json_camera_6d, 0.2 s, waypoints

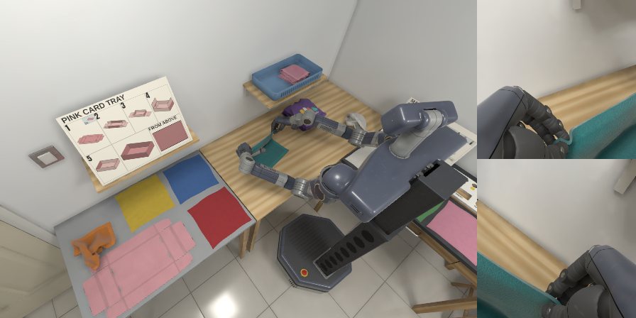R 218 -173 1487, -36 58 73, -77 -62 12, 0, tips 17 39 125, 23 52 126, 5 49 127, -13 47 122, -28 49 109. L 69 -44 1380, 35 13 93, 48 82 -30, 0, tips 15 -44 123, 21 -56 126, 4 -55 124, -13 -50 122, -28 -53 109. Base. Camera 1225, 2 -58 -81
{"right": {"position": [0.218, -0.173, 1.487], "rotation": [-0.522, 0.519, -0.676, -0.772, -0.624, 0.117], "gripper": 0.000, "thumb": [0.017, 0.039, 0.125], "index": [0.023, 0.052, 0.126], "middle": [0.005, 0.049, 0.127], "ring": [-0.013, 0.047, 0.122], "little": [-0.028, 0.049, 0.109]}, "left": {"position": [0.069, -0.044, 1.380], "rotation": [0.805, -0.550, -0.223, 0.481, 0.825, -0.299], "gripper": 0.000, "thumb": [0.015, -0.044, 0.123], "index": [0.021, -0.056, 0.126], "middle": [0.004, -0.055, 0.124], "ring": [-0.013, -0.050, 0.122], "little": [-0.028, -0.053, 0.109]}, "base": [0.000, 0.000, 0.000]}

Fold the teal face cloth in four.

{"right": {"position": [0.222, -0.165, 1.490], "rotation": [-0.513, 0.532, -0.674, -0.761, -0.645, 0.071], "gripper": 0.000, "thumb": [0.017, 0.060, 0.117], "index": [0.020, 0.039, 0.121], "middle": [0.005, 0.041, 0.123], "ring": [-0.013, 0.047, 0.122], "little": [-0.028, 0.049, 0.109]}, "left": {"position": [0.073, -0.037, 1.383], "rotation": [0.835, -0.506, -0.216, 0.446, 0.853, -0.271], "gripper": 0.000, "thumb": [0.017, -0.057, 0.117], "index": [0.020, -0.046, 0.122], "middle": [0.004, -0.052, 0.123], "ring": [-0.013, -0.051, 0.122], "little": [-0.028, -0.053, 0.109]}, "base": [0.000, 0.000, 0.001]}
